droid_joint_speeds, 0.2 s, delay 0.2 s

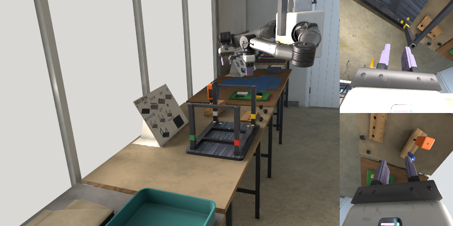R joints 71 42 -70 122 84 -89 -13, 429 -115 361, 0 24 -97, 100 0 0, 40. L joints 70 64 -67 128 88 -99 -126, 396 288 370, -2 -2 -100, -14 -99 2, 30. Torso joints 469. Base. Camera 907 2006 754, -3 -95 -32, -100 6 -8

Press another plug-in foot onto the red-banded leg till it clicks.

[0.00, 0.00, 0.00, 0.00, 0.00, 0.00, 0.00, 0.57, -0.21, -0.54, -0.18, 0.08, -0.16, 0.09, 0.67, 0.56, 0.000, 0.000, 0.000, 0.00]
